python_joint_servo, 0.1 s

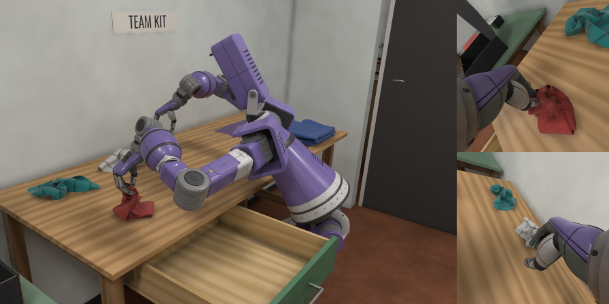R joints 147 38 -85 117 77 -87 72, 513 -61 984, 0 0 -100, 99 12 0, 31, tips 15 24 124, 21 70 125, 4 70 125, -12 70 122. L joints 105 67 -49 118 62 -109 78, 496 327 897, -12 -10 -99, -75 -64 16, 0, tips 15 -39 125, 21 -52 126, 4 -50 125, -13 -47 122. Torso joints 264. Base. Camera -69 1446 1491, 19 -92 -35, -98 -21 3
right.servo_j([2.567, 0.670, -1.489, 2.040, 1.345, -1.516, 1.259])
right.gripper.move(0.031)
right.move_thumb(0.015, 0.024, 0.124)
right.move_index(0.021, 0.070, 0.125)
right.move_middle(0.004, 0.070, 0.125)
right.move_ring(-0.012, 0.070, 0.122)
left.servo_j([1.828, 1.167, -0.863, 2.062, 1.090, -1.908, 1.367])
left.gripper.move(0.000)
left.move_thumb(0.015, -0.039, 0.125)
left.move_index(0.021, -0.052, 0.126)
left.move_middle(0.004, -0.050, 0.125)
left.move_ring(-0.013, -0.047, 0.122)
torso.move(0.264)
base.move(0.000, 0.000, 0.000)

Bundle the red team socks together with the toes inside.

right.gripper.move(0.032)
left.servo_j([1.784, 1.188, -0.859, 2.121, 1.123, -1.879, 1.375])
left.move_thumb(0.020, -0.075, 0.106)
left.move_index(0.019, -0.029, 0.115)
left.move_middle(0.005, -0.042, 0.120)
